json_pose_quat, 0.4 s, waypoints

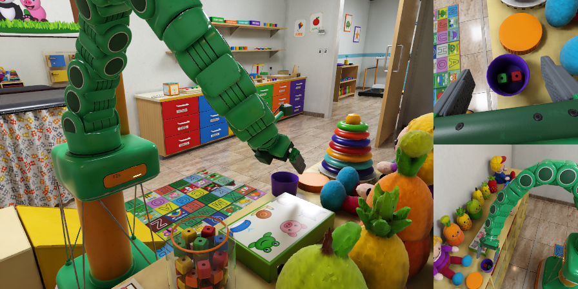R 625 282 887, -1 71 -71, 100 0 -1, 94. Camera 990 -323 1174, -68 66 -32, 70 71 -2
{"arm": {"position": [0.625, 0.282, 0.887], "rotation": [0.273, -0.654, -0.653, -0.267], "gripper": 0.094}}

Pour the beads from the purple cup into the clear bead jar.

{"arm": {"position": [0.624, 0.296, 0.854], "rotation": [0.272, -0.654, -0.653, -0.269]}}
